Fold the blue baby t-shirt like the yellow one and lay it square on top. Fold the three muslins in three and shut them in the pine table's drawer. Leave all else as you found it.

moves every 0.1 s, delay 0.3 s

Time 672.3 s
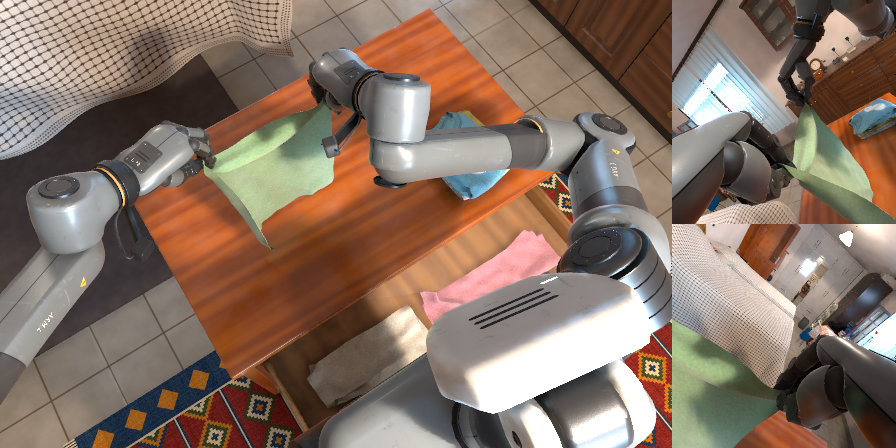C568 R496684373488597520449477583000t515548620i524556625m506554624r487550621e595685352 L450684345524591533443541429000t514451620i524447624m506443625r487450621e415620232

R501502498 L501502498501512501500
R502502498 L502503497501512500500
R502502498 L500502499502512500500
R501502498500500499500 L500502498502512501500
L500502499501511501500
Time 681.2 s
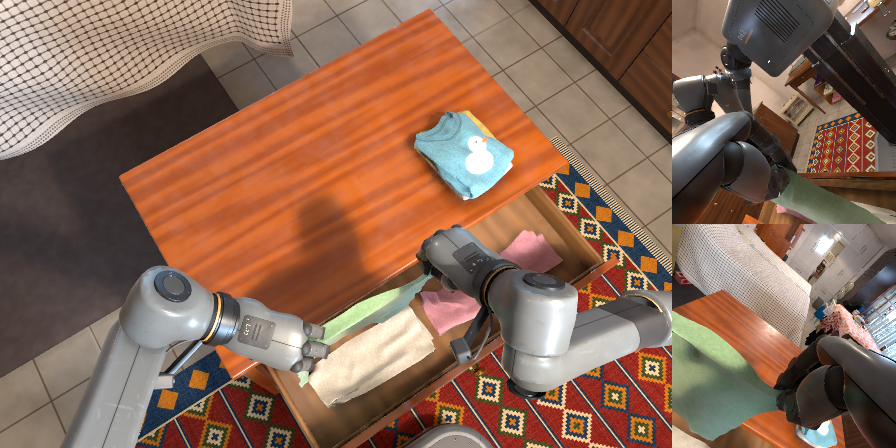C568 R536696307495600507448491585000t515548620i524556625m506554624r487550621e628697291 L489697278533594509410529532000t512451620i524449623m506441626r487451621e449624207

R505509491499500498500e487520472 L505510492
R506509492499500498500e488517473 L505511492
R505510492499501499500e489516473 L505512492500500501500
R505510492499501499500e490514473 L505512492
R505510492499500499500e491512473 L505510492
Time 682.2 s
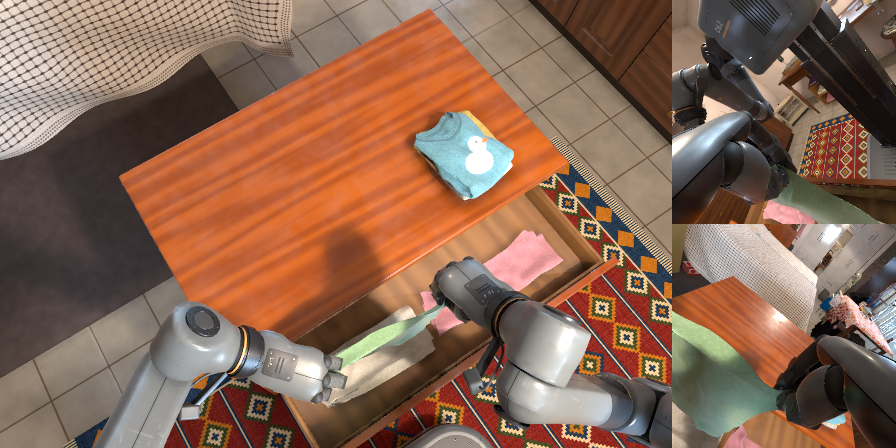C568 R541705297498600503449497586000t515548620i524556625m506554624r487550621e618719259 L494708269531595508409527533000t512451620i524449623m506441626r487451621e447625204

R504511492499500499500e497503476 L505512493
R505511493499500499500e498502477 L504512493
R505510493e499502479 L503511493
R503509494e499501484 L503509494
R503508496499500499500e500500488 L503508495e498505497
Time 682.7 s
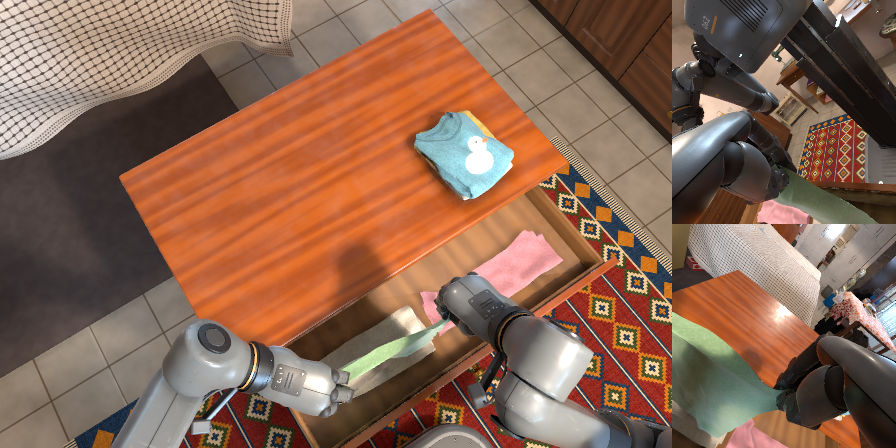C568 R544710293500600501449499586000t515548620i524556625m506554624r487550621e616722245 L497714265531595508409527533000t512451620i524449623m506441626r487451621e447627203

R502506497e499499492 L502506497e497506496
R501505498e499500495 L501505498499500500500e498505497
Le499503498
hold
hold
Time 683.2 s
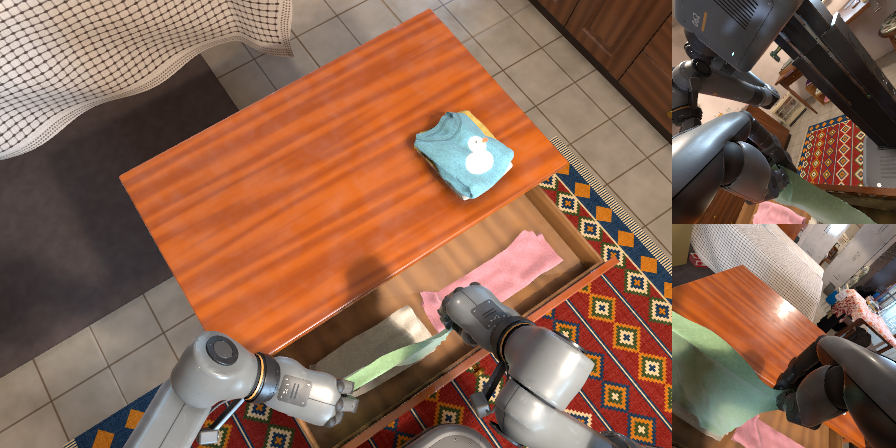C568 R545713291501600500449500586000t515548620i524556625m506554624r487550621e617723235 L498718263531595508410527533000t512451620i524449623m506441626r487451621e445630201

hold
hold
hold
hold
hold
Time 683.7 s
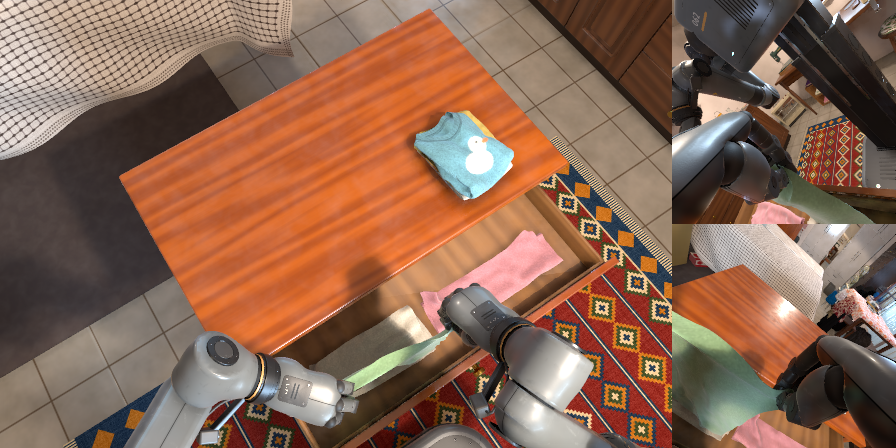C568 R545714290501600500449501586000t515548620i524556625m506554624r487550621e617723235 L498718263531595507410527533000t512451620i524449623m506441626r487451621e445631201

R501503501 L500503501
R501505501 L500505502
R500507502501500501500 L500507503
R500509504 L500509504
R500511506502500501500e513498505 L499511505
R500513507502500501500e519497511 L498512506
R499514508502500502500e515498508 L498513507
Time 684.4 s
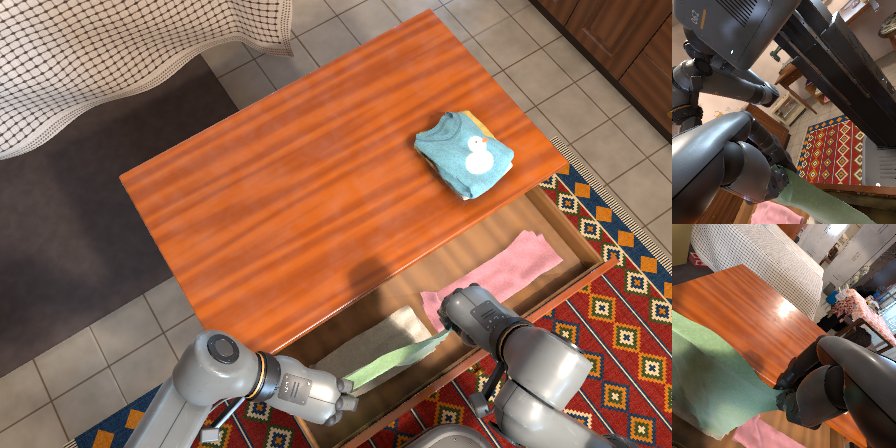C568 R545715291500600500449500586000t515548620i524556625m506554624r487550621e619723234 L498719263531595507410527533000t512451620i524449623m506441626r487451621e445632202

R498513508502500502500e508499502 L497513508
R496512508502500501500 L496512508501500501500
R495511509502500501500 L495511509
R495511510502500501500 L495511510501499500500
R495511511502500502500 L495510510502499500500
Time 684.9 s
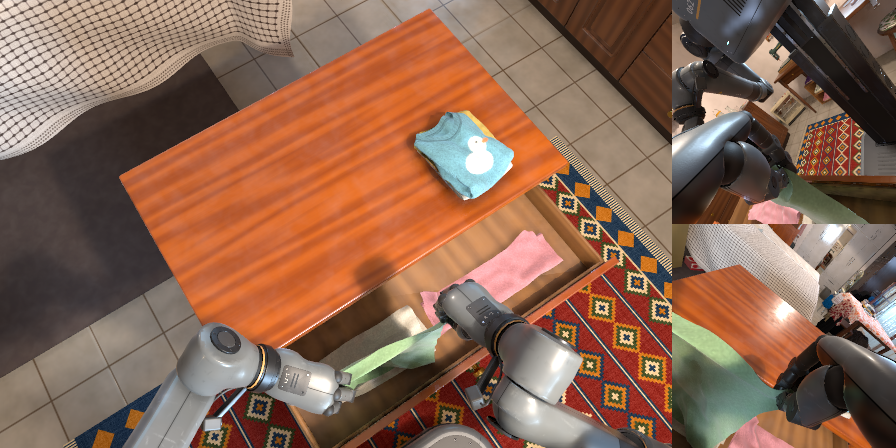C568 R545722295498600503449496586000t515548620i524556625m506554624r487550621e626722236 L497726267532595507410528533000t512451620i524449623m506441626r487451621e446637207

R495511511502500502500 L494510510502499500500
R495511511503500501500 L494510511502498500500
R494510511503500501500 L494510511502498500500
R494510512502500501500 L493510511502498500500
R494510512502500502500 L493510511502498500500
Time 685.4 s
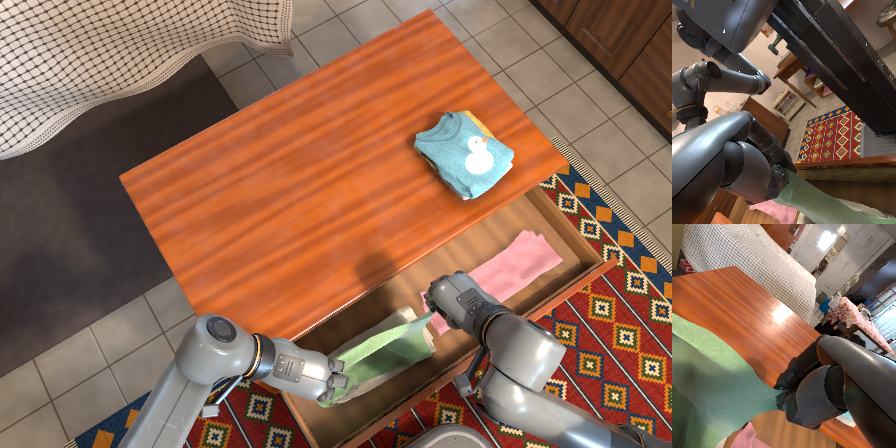C568 R542727301495600507449492586000t515548620i524556625m506554624r487550621e627721237 L494731272531594510409527532000t512451620i524449623m506441626r487451621e447641211

R494510511502500502500 L494509511503499500500
R494510510502500501500 L494509510502499500500
R494510510503500501500 L493509510502498500500
R494510511503500502500 L494510510502497500500
R494510511 L493511510502497501500
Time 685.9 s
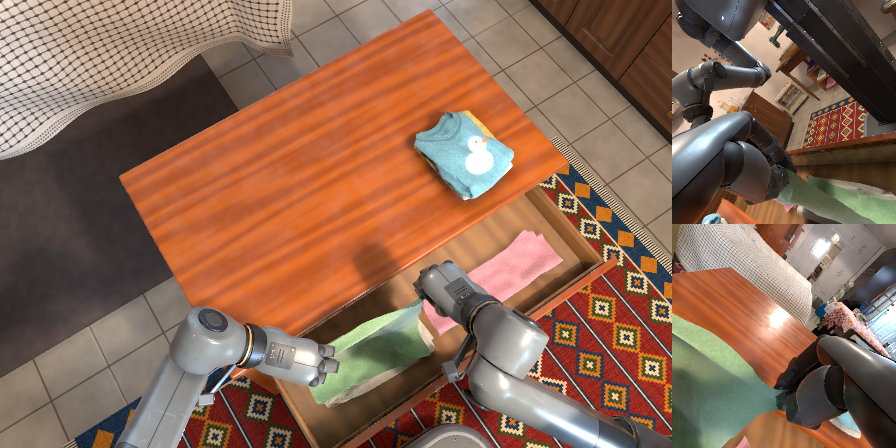C568 R538732307493599511449487585000t515548620i524556625m506554624r487550621e626721239 L491736279531594515408526530000t512451620i524449623m506441626r487451621e448646214

R494510511502500501500 L494510510502498501500
R494510511503500501500 L494509510502498500500
R494510511502500502500 L493509511502497500500
R494509511502500502500 L493509511502496500500
R494509510502500501500 L494509510502496500500
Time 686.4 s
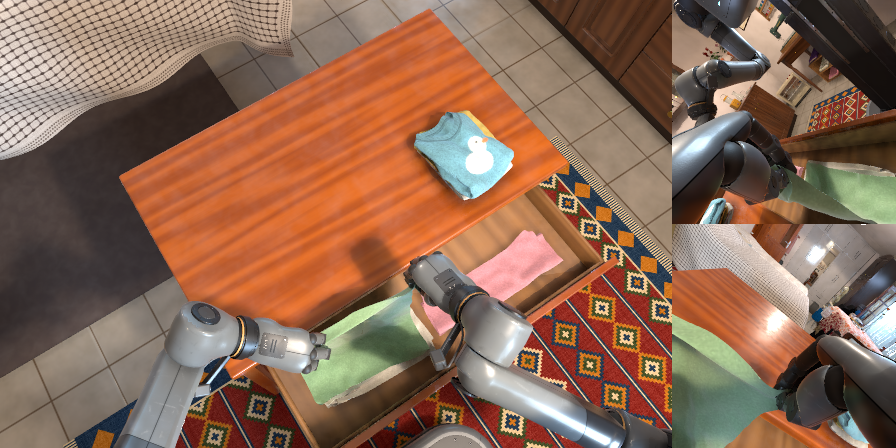C568 R535737313491598515449483585000t515548620i524556625m506554624r487550621e625722241 L488741285530593519407525528000t512451620i524449623m506441626r487451621e450651217

R494509510502500501500 L494509509502497500500
R495508509502500501500 L495508508501498500500
R497506507502500501500 L496506507501498501500
R498505505 L497504505501498501500
R499504503501500501500 L498503503501498500500
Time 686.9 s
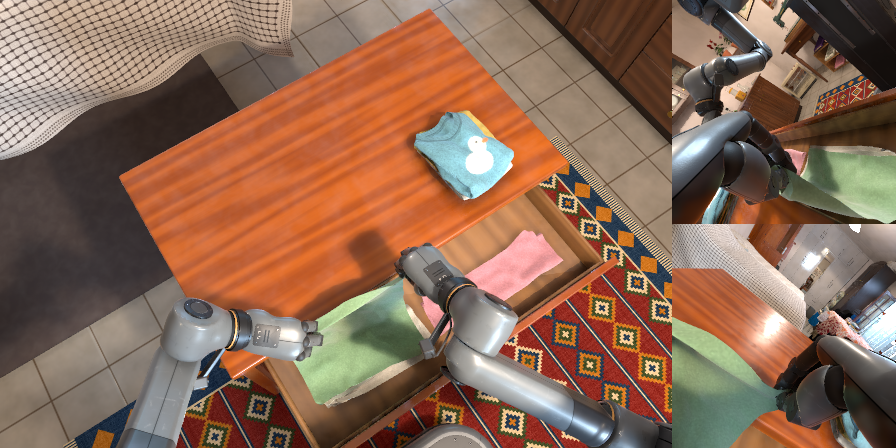C568 R531742319489598518450478584000t515548620i524556625m506554624r487550621e623722244 L484745291530592524406524523000t512451620i524449623m506441626r487451621e451656219

R499502502
L499502500
R500501500
L500501500
hold
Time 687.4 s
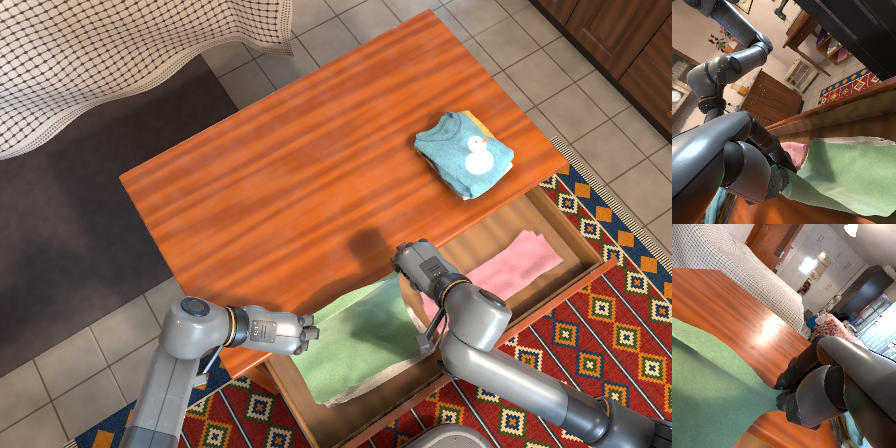C568 R530744322487597521450476583000t515548620i524556625m506554624r487550621e622722244 L483747293529592526405524520000t512451620i524449623m506441626r487451621e452658219

hold
hold
R501501500
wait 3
R501501498 L500501498499500500500
R502500496499500499500 L501500497498500500500
R504499494 L503500495498500501500
R505499492498500499500 L504500493497499501500e497491497
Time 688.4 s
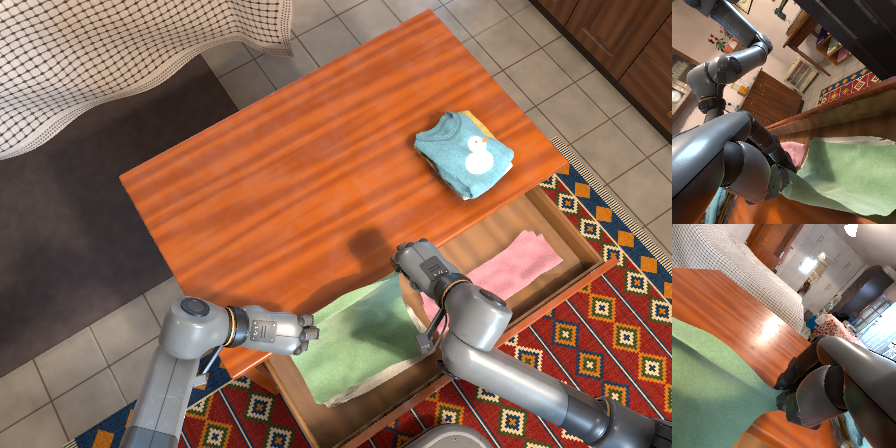C568 R530744322487597521450476583000t515548620i524556625m506554624r487550621e622722244 L483747293529592526405524520000t512451620i524449623m506441626r487451621e452659219

R506500490497500498500 L506499490496499500500e497490498
R506499488497500498500 L507499489496499500500e497489497
R507500487497500498500 L507500488496500501500
R508501487497500497500 L507501488495500501500
R507502487497500497500 L507502488495500501500
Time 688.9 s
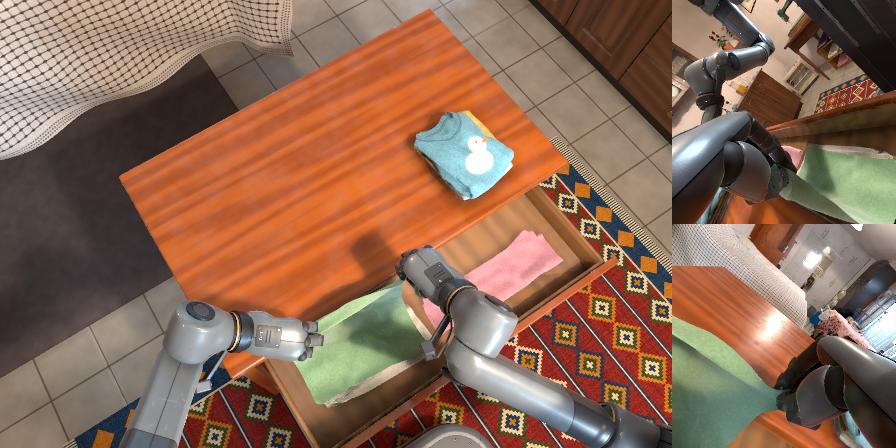C568 R532743317490598517449480584000t515548620i524556625m506554624r487550621e624722243 L485747289528594521405524518000t512451620i524449623m506441626r487451621e451656219

R507504487496501498500 L506504488496500501500
R507506488496501498500 L506506489497500501500
R507508488496500498500e506499497 L507508489497500502500
R507510488497500498500 L506509489496499502500
R507511488497500498500 L506510490497499502500
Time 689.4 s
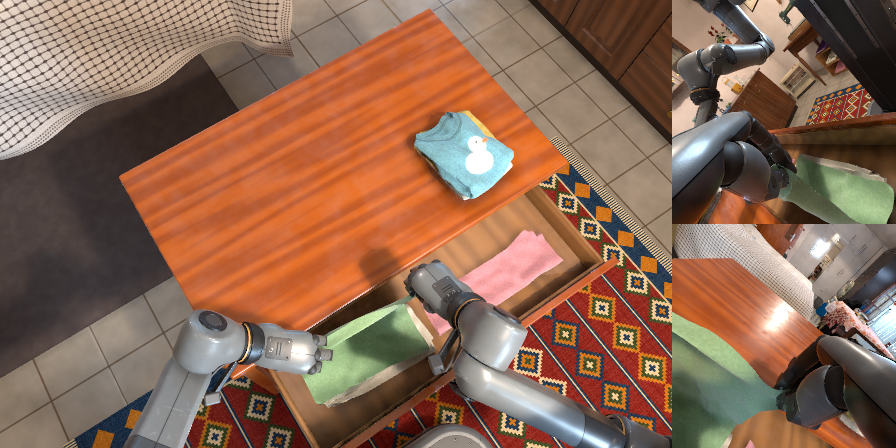C568 R536744310494599511449488585000t515548620i524556625m506554624r487550621e626721239 L489747282526596513404524516000t512451620i524449623m506441626r487451621e450652217

R507511489496500497500 L506511490497500502500
R507512489496500497500 L506511489497500501500
R506512490496500498500 L506511490497500501500
R506511490496500498500 L506511490496499501500
R506511490496500497500 L506512490496499501500
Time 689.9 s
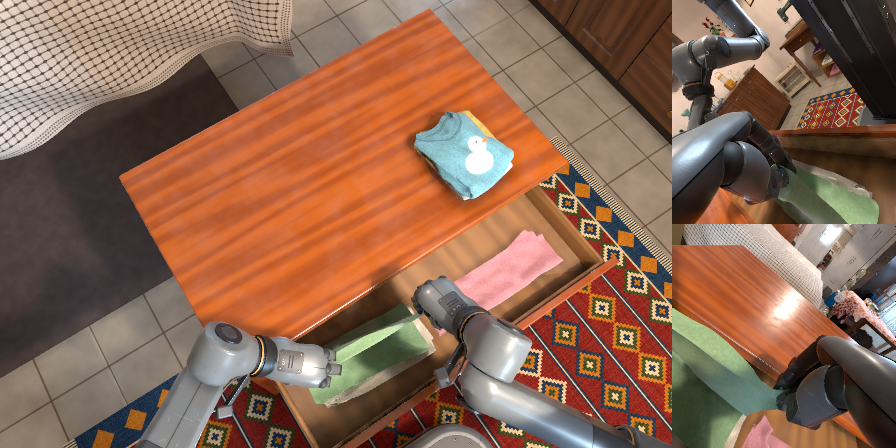C568 R540749303498600504449496586000t515548620i524556625m506554624r487550621e629721235 L492752276522597508403521514000t512451620i524449623m506441626r487451621e450653217

R506512490496500497500 L505513490497499500500
R505513490496500498500 L505513490497499500500
R505514491496500498500 L505513490496499501500
R505514492496500497500 L505514491497498501500
R504514493496500497500 L504514493497498500500
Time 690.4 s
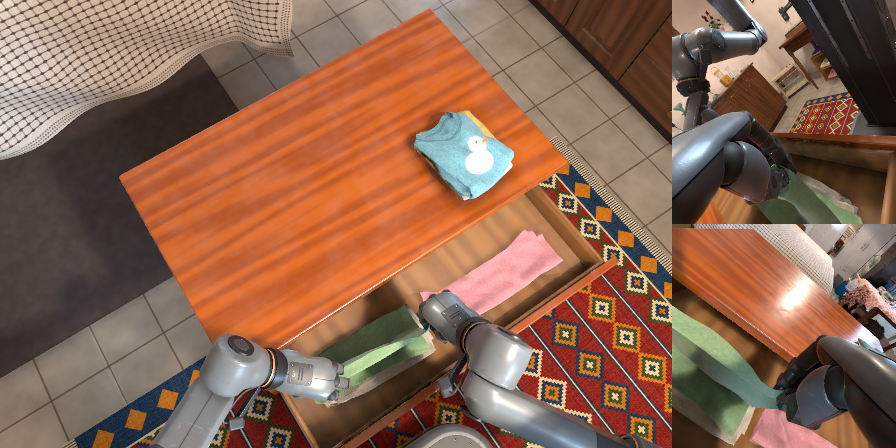C568 R543755297502600496449504586000t515548620i524556625m506554624r487550621e631720232 L495758270521598502403521511000t512451620i524449623m506441626r487451621e450655217

R503514495497500498500 L504514494497497501500
R503514496497500498500 L503514495498496502500
R503513496 L503513495499496502500
R502511497498500499500 L502511496499496502500
R502508498 L501508498499497502500
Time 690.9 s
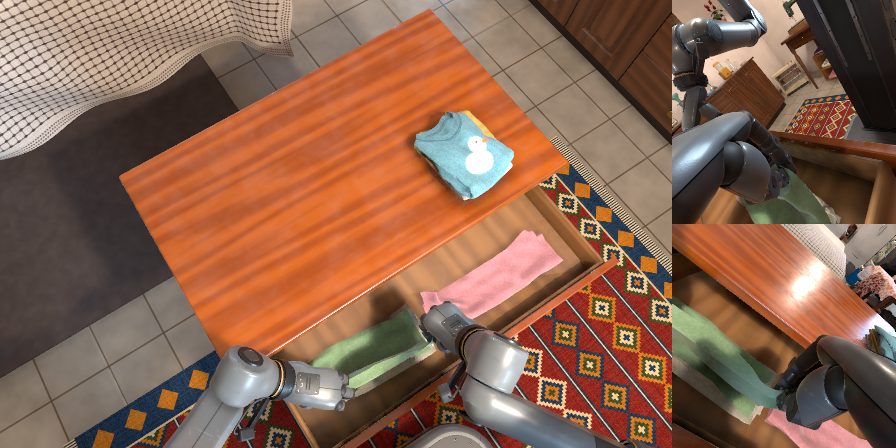C568 R545762293506599490449512585000t515549620i524556625m506554624r487550621e631720230 L498765266520598497402520506000t512451620i524449623m506441626r487451621e451659217

R501505500 L501506499499498501500
R500504500
R500502500
hold
hold
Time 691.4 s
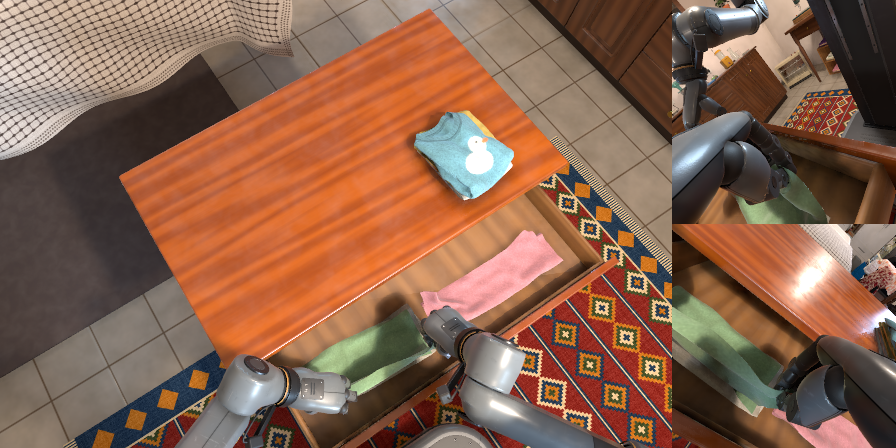C568 R546767292508599487449515585000t515549620i524556625m506555624r487550621e631720230 L499770265517598496402517500000t512451620i524449623m506441626r487451621e451661217

hold
L500501500500499500500
R500503501 L499503500
R500505501 L499504500501498500500
R499505502501500500500 L499505501501498500500
R499505502 L499506502501498500500
R499506502501500501500 L499506502501497500500
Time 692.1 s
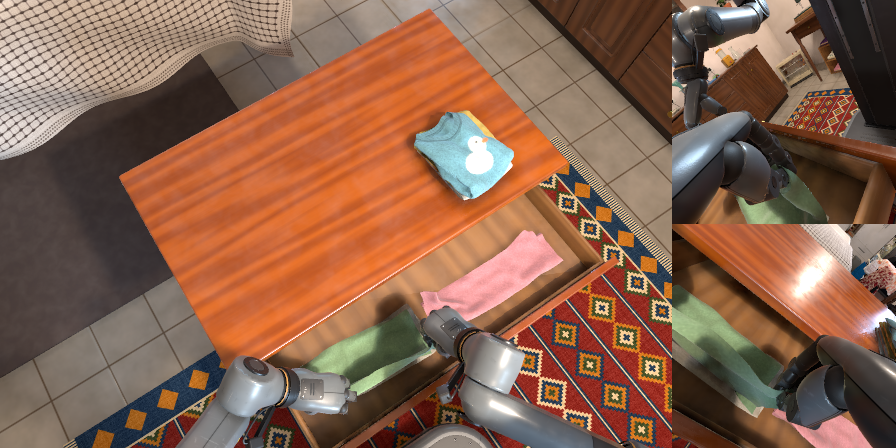C568 R546767292508599487449515585000t515549620i524556625m506555624r487550621e631720230 L498770265517598497402517499000t512451620i524449623m506441626r487451621e451662216

R499506503501500501500 L499505502501497500500
R499506503502499501500 L498504502502498500500
R498505503 L498505502502498500500
R499505502501500501500 L498505502501497500500
R498505503 L498505502501498500500
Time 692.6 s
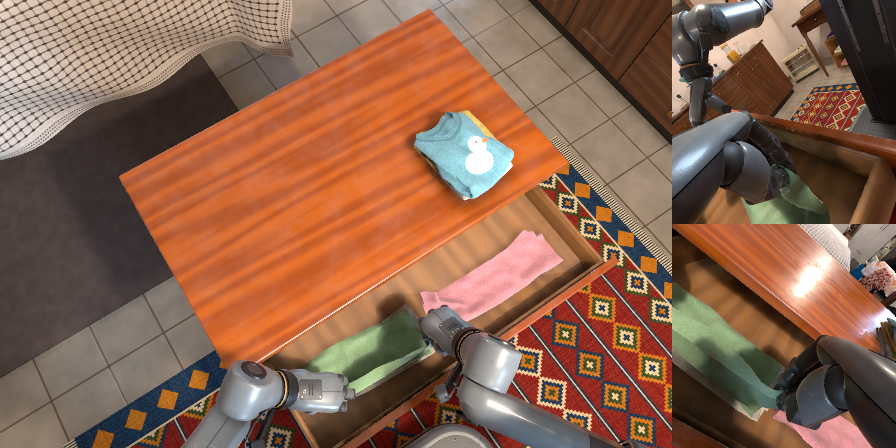C568 R545770293507599489449513585000t515549620i524556625m506555624r487550621e631720230 L498772266518598499402518495000t512451620i524449623m506441626r487451621e451664215

R498505503502500500500 L498504503502498501500
R498505504502500501500 L499503503502498501500
R498504504502500501500 L498503502501498500500
R498504504502500501500 L498504502501498500500
R498504503 L498504503502498501500
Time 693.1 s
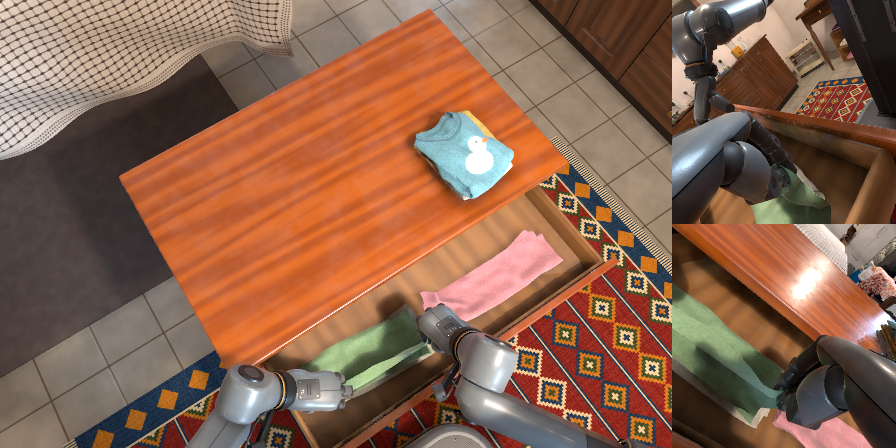C568 R544772295505600492449510585000t515548620i524556625m506554624r487550621e631720231 L497774267517598503402517491000t512451620i524449623m506441626r487451621e451666213

R498504504501500501500 L498503503502498501500
R498504504502500501500 L498502503501498500500
R498504504502500501500 L498503503501498500500
R498504504 L498503503502498501500
R498504504501500501500 L498503503502498501500
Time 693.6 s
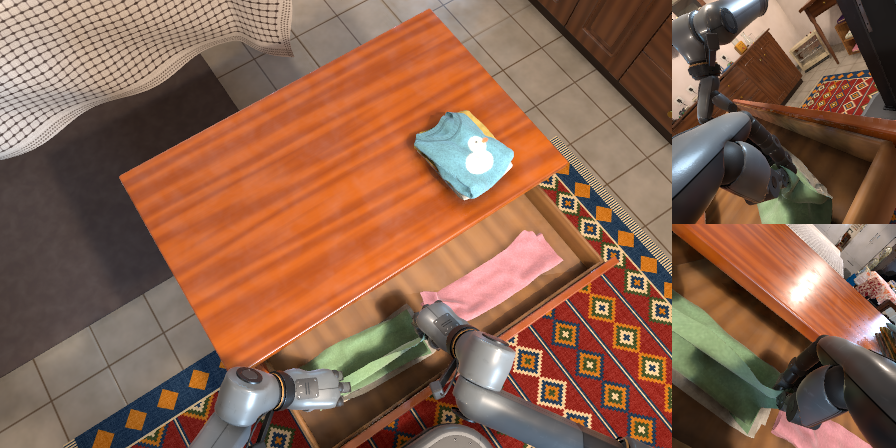C568 R543774297503600495449506585000t515548620i524556625m506554624r487550621e630720231 L496776269516598506402517488000t512451620i524449623m506441626r487451621e450667212

R498503504502500501500 L498503503
R498503504502500501500 L498503503501498500500
R498504504502500501500 L498502503502498501500
R498504504502500501500 L498502503502498501500
R498504504 L498503503
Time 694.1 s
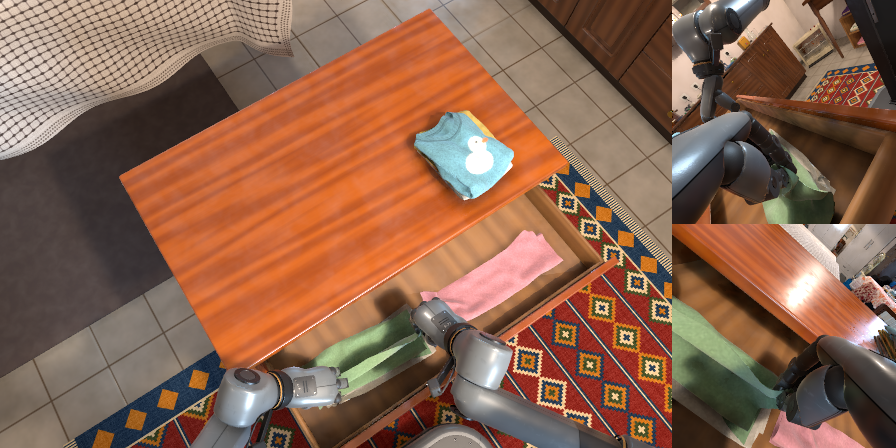C568 R542775300502600498448503586000t515548620i524556625m506554624r487550621e630720232 L495777271515598509402517486000t512451620i524449623m506441626r487451621e450668211

R498504505501500501500 L497503503501498501500
R497504505502500501500 L498503503502498501500
R498504504502500501500 L498503503
R498504503502500501500 L498503503501498500500
R498504504502500501500 L498503504502498501500
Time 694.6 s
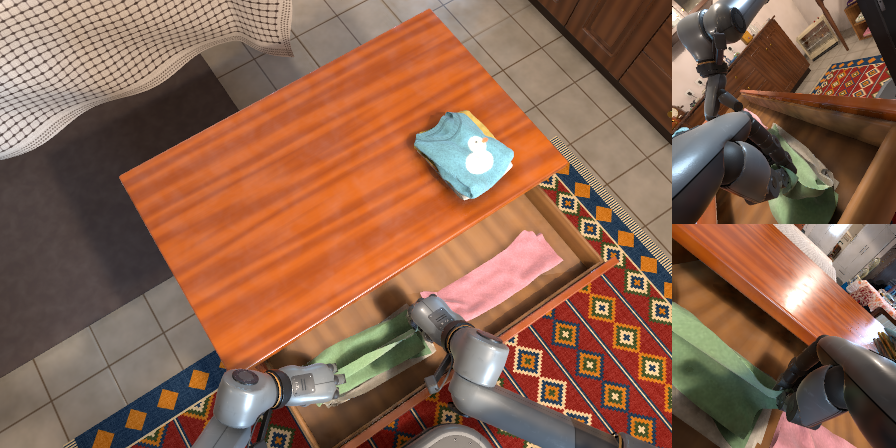C568 R540777302500600501448499586000t515548620i524556625m506554624r487550621e629721233 L494777273513598513403515483000t512451620i524449623m506441626r487451621e450669210

R498504504502500501500 L497503503502498501500
R499504504502500501500 L498503503
R499504504502500501500 L498503503501498501500
R498504504502500501500 L498503503
R498504504502500501500 L497503503501498501500
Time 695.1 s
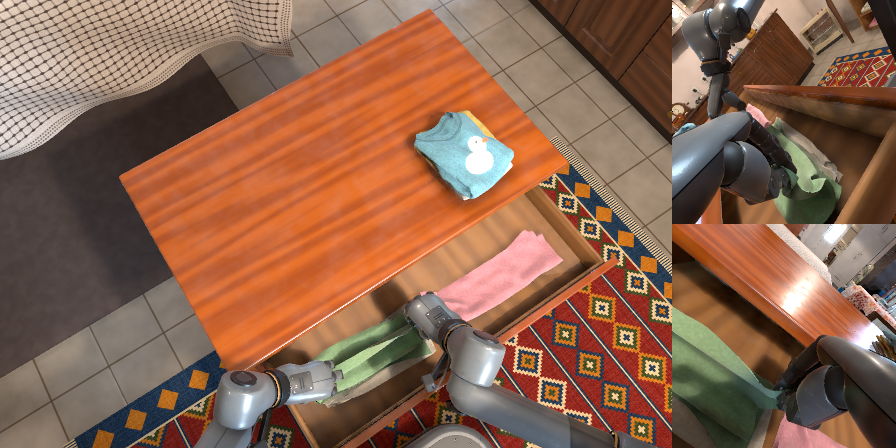C568 R539778304498600504448495585000t515548620i524556625m506554624r487550621e628721233 L492779275512598516403515480000t512451620i524449624m506441626r487451621e450671209

R498504504501500501500 L498503504502498501500
R497503504502500502500 L498503504
R498504504 L497503503501498500500
R498505503502500501500 L498503503502498500500
R497504504502500501500 L498503503502498501500
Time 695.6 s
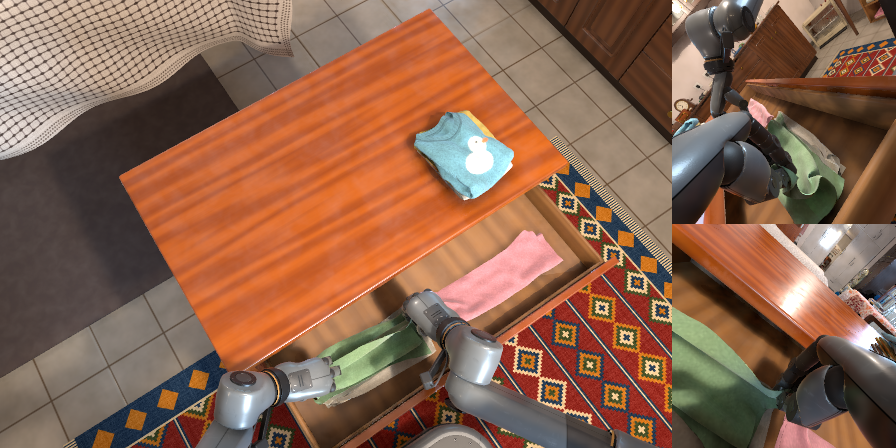C568 R538780307496600507448492585000t515548620i524556625m506554624r487550621e627721234 L492780277510598518404514478000t512451620i524448624m506441626r487451621e450672208

R498504504502500501500 L498502504
R498504504 L498502504501499501500
R499505504501500501500 L498503504502498501500
R499504504502500501500 L498503503502498500500
R498504504502500501500 L497503503501498500500
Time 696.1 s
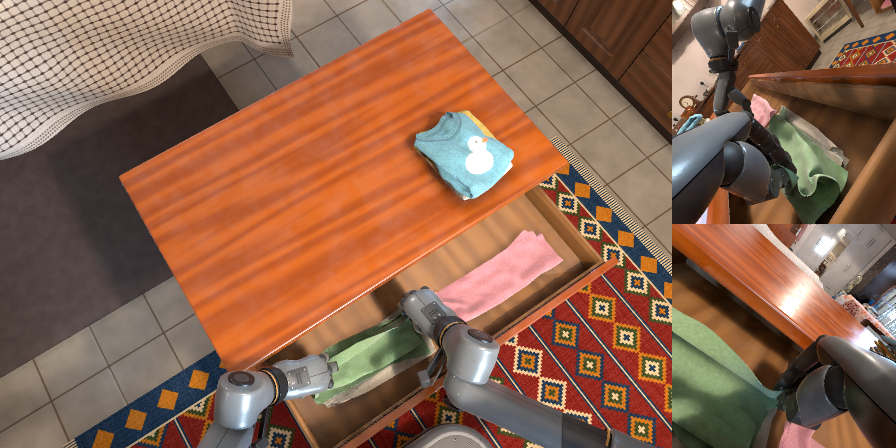C568 R536782309494599511449488585000t515548620i524556625m506554624r487550621e625721234 L490781279509597521404514475000t512451620i524448624m506441626r487451621e451673208

R498504504502501501500 L497503503501498501500
R498505504e500500504 L498503503502498501500
R498505503501500501500e502500507 L498503503502498500500t508478488
R498504503e502500507 L497503503502498500500
R498504503502500501500e502500506 L498503503501498501500
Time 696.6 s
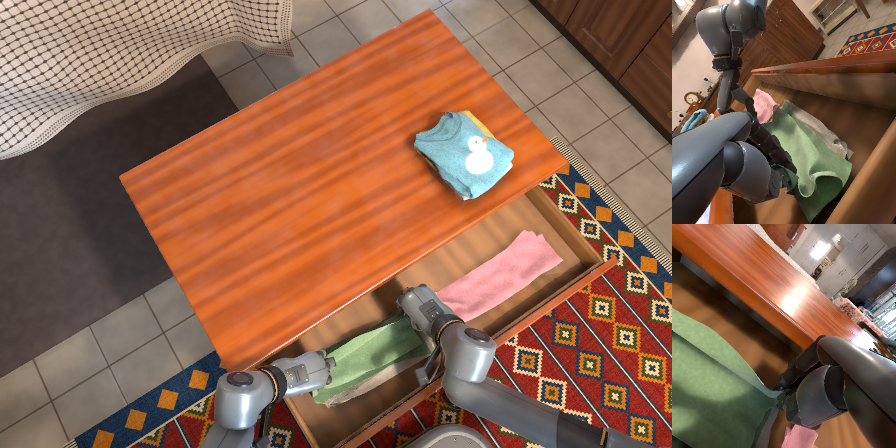C568 R535783311492599514449484585000t515548620i524556625m506554624r487550621e624722235 L489782281507597524405514472000t512451620i524448624m506441626r487451621e451675207

R498504503e503499507 L498503503501498501500
R499503503e503499506
hold
L500501500
hold
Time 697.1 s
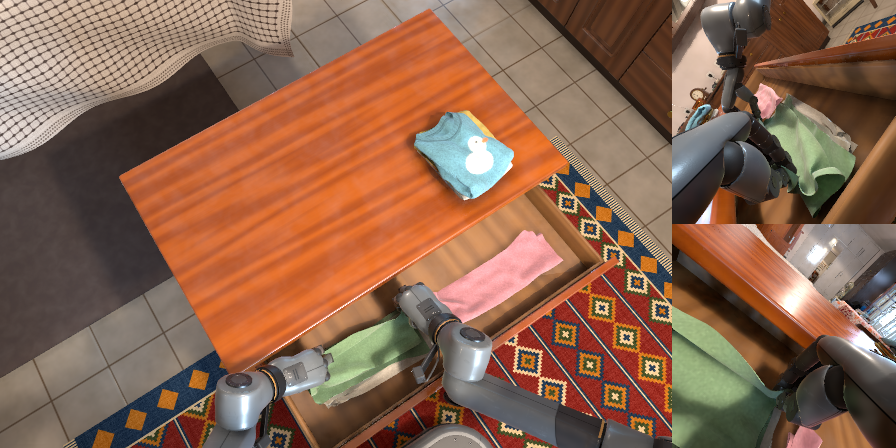C568 R534785313491598516449482584000t515548620i524556625m506554624r487550621e624722239 L488783282505596527406514469000t512451620i524448624m506441626r487451621e451677206

hold
R500500499 L500500500i499516492
R501498498 L501499499500501500500
R501496497 L501497498499502499500
R502494496499500500500 L501495497498502499500
R502491496 L502494497498503499500
R502490495498500499500 L504493496497504499500
R503489493497500499500 L504492495497505499500e497485509
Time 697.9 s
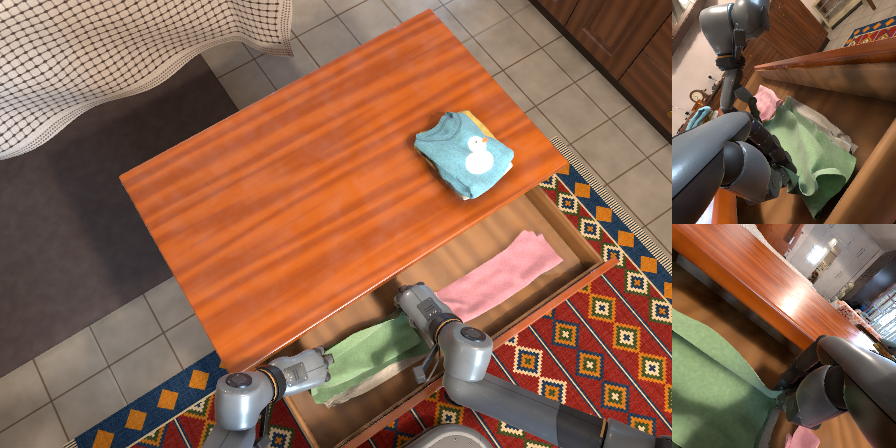C568 R534784312491598516449482584000t515548620i524556625m506554624r487550621e625722239 L488782282507596526405514471000t512451620i524448624m506441626r487451621e451676206

R503489492497500499500 L503493494497506498500
R504490492498500498500 L504493494496506498500
R504490492498500498500 L504493494496506499500
R504490492497500498500 L504492494497506499500
R504490492496500498500 L504492493497506499500
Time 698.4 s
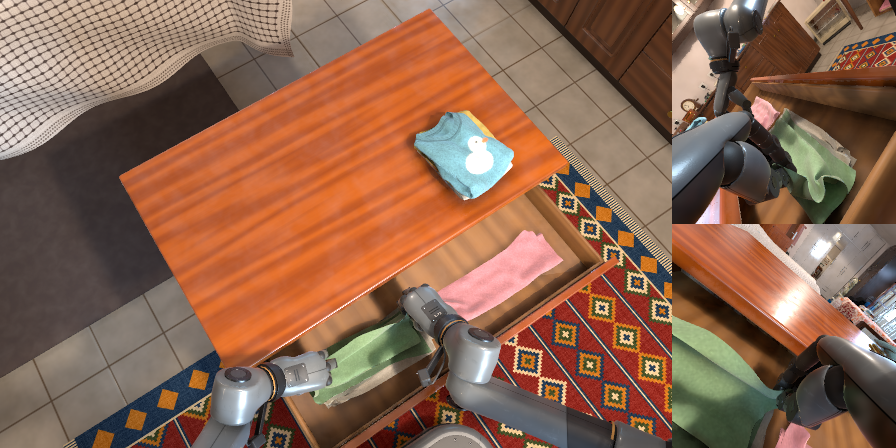C568 R536778309492599512449486585000t515548620i524556625m506554624r487550621e628721238 L490777279511597521404515478000t512451620i524448624m506441626r487451621e450671209

R505490492496500497500 L504492493496507499500
R505491492496500497500 L504493493496507498500
R505491491495500497500 L505493493496507498500
R506491491495500497500 L505493492496508499500
R506492491495500497500e504498502 L505493492496508499500
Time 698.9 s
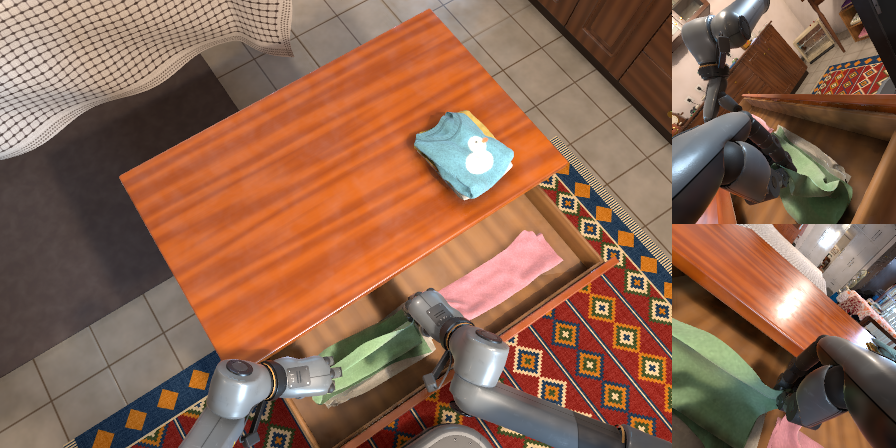C568 R538772304496600506449493586000t515548620i524556625m506554624r487550621e631720236 L492772275514598513402516489000t512451620i524449624m506441626r487451621e450665213

R506493490495500497500 L505494492496508499500
R506494490495500496500 L506495492496508499500
R506495489495500496500 L506497491496507499500
R506496489495500497500 L506498490496507500500
R507498488495500497500 L506499489496507500500
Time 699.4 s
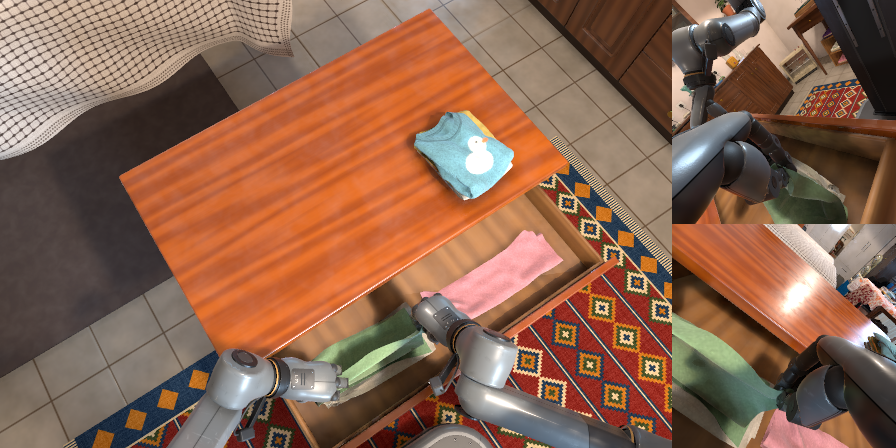C568 R542766299501600497448504586000t515548620i524556625m506554624r487550621e633720236 L495768271518598504402518502000t512451620i524449623m506441626r487451621e451661216

R508499487495500497500 L507500488495507500500
R507498487495500497500 L508500488494507499500
R507499488495500497500 L508500489495507500500e502500503
R507500489496500497500 L506501490496505501500e501500502
R505503491496500498500 L505503492496503500500e501502501
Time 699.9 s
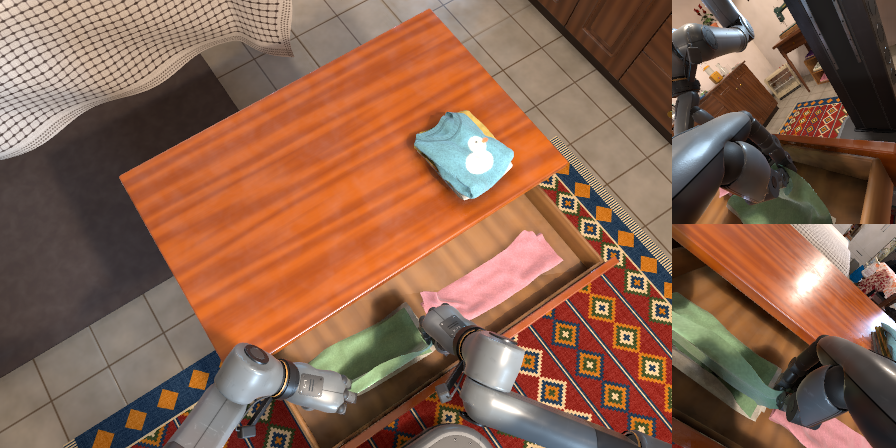C568 R546764292507599487449515585000t515548620i524556625m506554624r487550621e634719234 L499767264519598494403519514000t512451620i524449623m506441626r487451621e453659220

R503506494497500498500 L504505494496502500500e502503502
R502509497498500498500 L503508496e503503504
R502510498498500499500 L502510498498500500500
R501509499 L501509499
R501507499 L500506499
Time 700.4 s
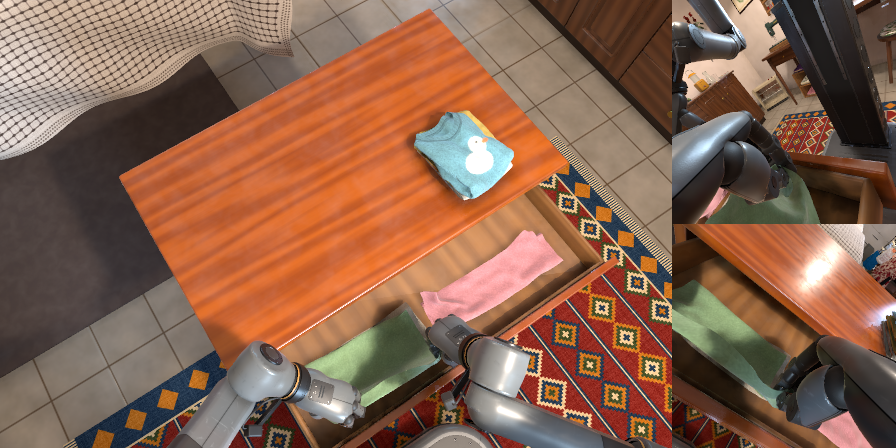C568 R549764286512597480450523583000t515549620i524556625m506555624r487550621e634719232 L502767259518597485404521520000t512451620i524449623m506441626r487451621e454661222

R500504500 L500504500500500501500
L500502500
hold
hold
hold
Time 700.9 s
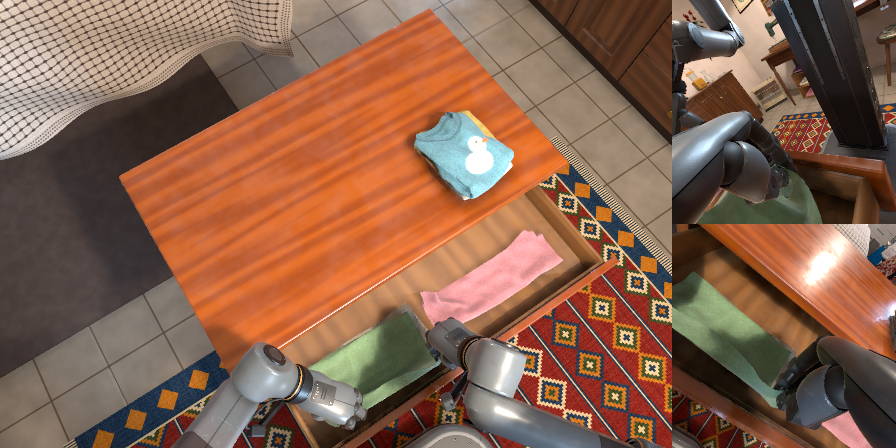C568 R549768285513597478450525583000t515549620i524556625m506555624r487550621e634719232 L502770258517597483404521520000t512451620i524449623m506441626r487451621e455664223

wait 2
R499502501 L499502501
R498502502 L498502502500499500500
R498503505501500500500 L498503504501498500500
R497504507502501501500 L496504506502497500500
R495505508503501501500 L495504507502497500500
R494505509503500502500 L494504508503496500500
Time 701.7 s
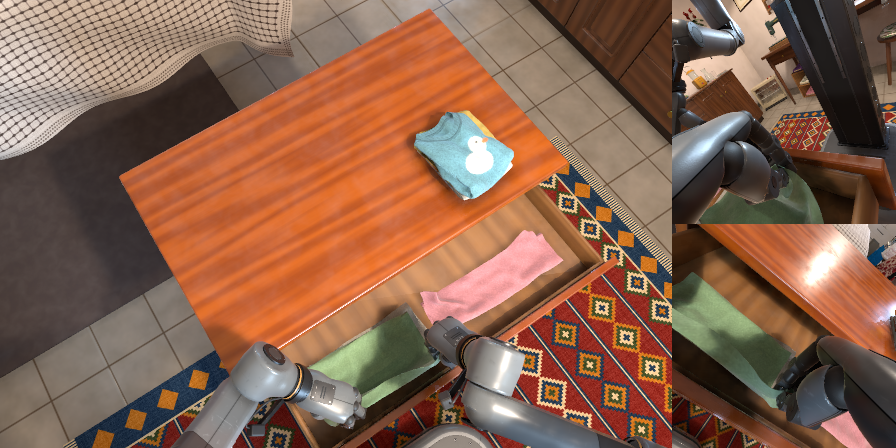C568 R549768286513597479450525583000t515549620i524556625m506555624r487550621e634719233 L502771259517597483404520519000t512451620i524449623m506441626r487451621e455664223

R494505511504500502500 L494504510503495500500
R494505512504500502500 L493504510503495501500
R493505511504500503500 L494504510504495501500
R493504511505500503500 L494503510505495500500
R494504511505500503500 L494503510505495500500
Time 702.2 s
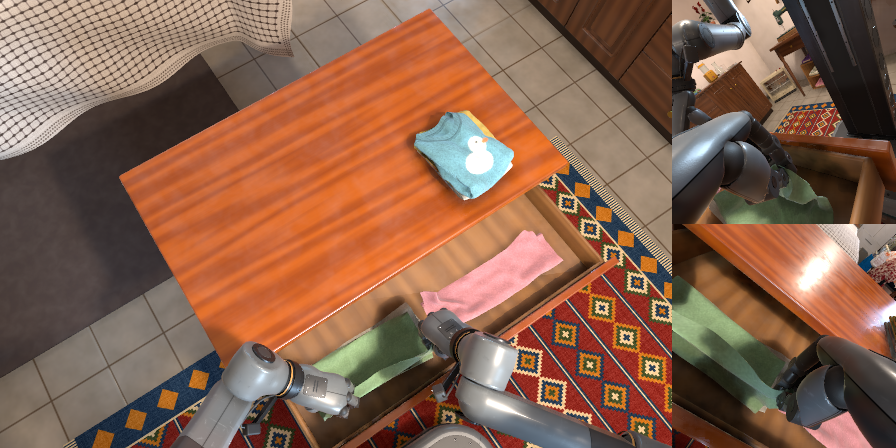C568 R546770292510598484450518585000t515549620i524556625m506554624r487550621e632720234 L499772264518598489403519512000t512451620i524449623m506441626r487451621e455666221

R493504511505500503500 L493503510504495500500
R494504512505500503500 L493503510504495500500
R494504512505500503500 L494504509505495501500
R494506511505500503500 L494504509505495501500
R494506510505500503500 L495504509505494501500
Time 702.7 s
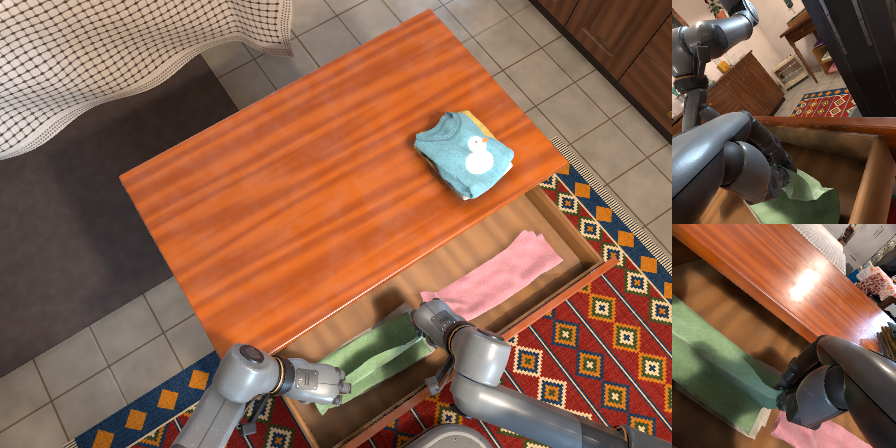C568 R542772298504600493449508586000t515548620i524556625m506554624r487550621e631720236 L496774270518598499402518505000t512451620i524449623m506441626r487451621e454667219

R494507510505500503500 L494505509505494501500
R494508510505500503500 L494506509505495502500
R494509510505500503500 L495508508505495502500
R495510510505500503500 L495508508505494502500
R496510509505500503500 L495508508504494502500
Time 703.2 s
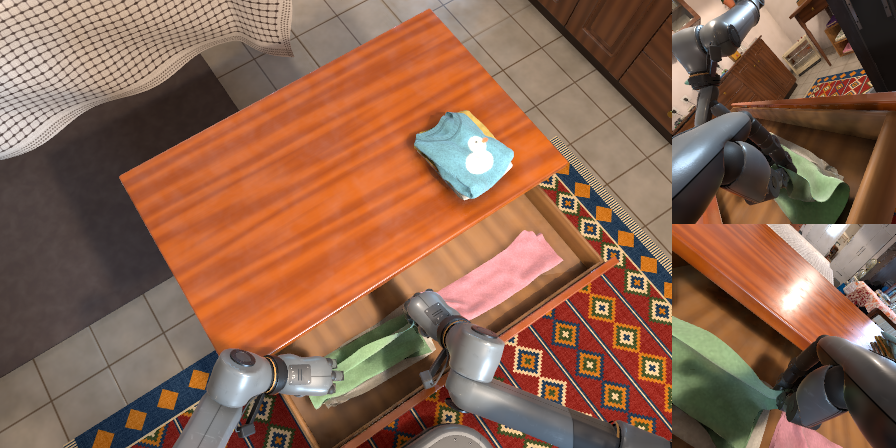C568 R538775305499600502449498586000t515548620i524556625m506554624r487550621e629721238 L492776275516598510401516496000t512451620i524449623m506441626r487451621e453669215

R496511508504500503500 L496508507504495501500
R496512507504500502500 L497508506504496501500
R497512506503500502500 L497509505504496501500
R497511504502500502500 L497508505504496500500
R498509503502500502500e499501502 L498507502
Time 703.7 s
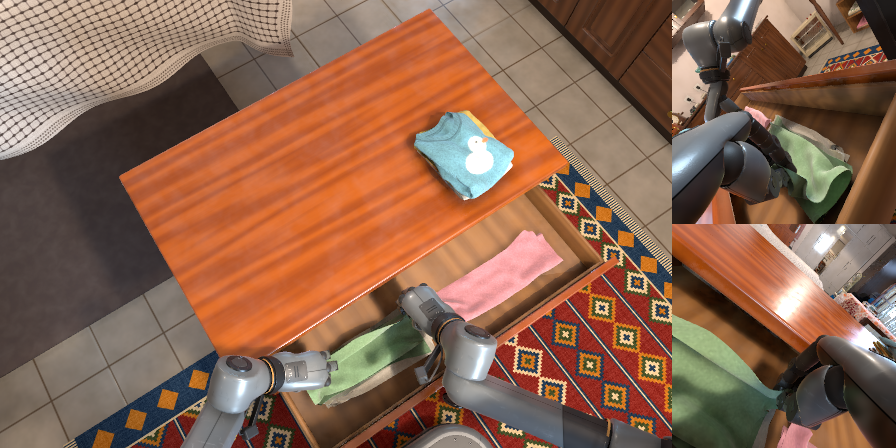C568 R535780310494599510449488585000t515548620i524556625m506554624r487550621e627721239 L490780280512598519402514488000t512451620i524449623m506441626r487451621e453673212

R499507502502500501500 L498505502502498501500
R500506501 L499504502
R500503501
Lm500514493
R500501500
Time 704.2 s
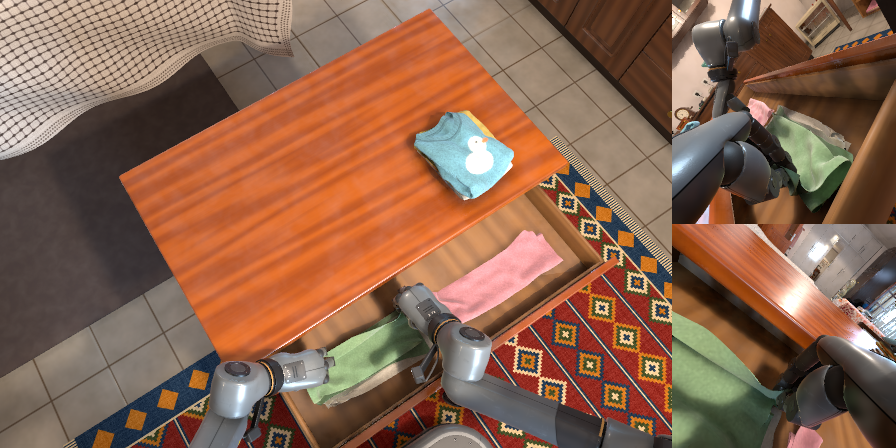C568 R534785312492599514450483585000t515548620i524556625m506554624r487550621e625722239 L488783282510597524402514483000t512451620i524449623m506441626r487451621e453677210

hold
hold
hold
hold
hold
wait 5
